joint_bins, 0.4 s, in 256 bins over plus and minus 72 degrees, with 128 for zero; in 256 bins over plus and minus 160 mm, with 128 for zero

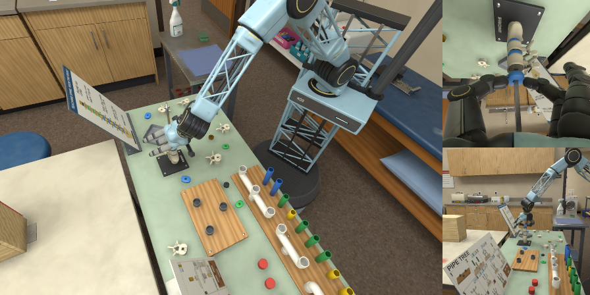R joints 23 46 7 96 -58 50 43, 705 -386 186, -10 -58 -81, 96 -27 8, 26, tips 0 -27 158, 30 100 173, 0 23 160, -30 102 173. Torso joints 502. Base. Camera 1106 129 934, -53 -34 -78, -62 78 8

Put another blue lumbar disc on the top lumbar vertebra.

127 130 127 128 127 126 130 19 128 128 128 128 128 128 128 128 128 128 128 128 128 128 128 128
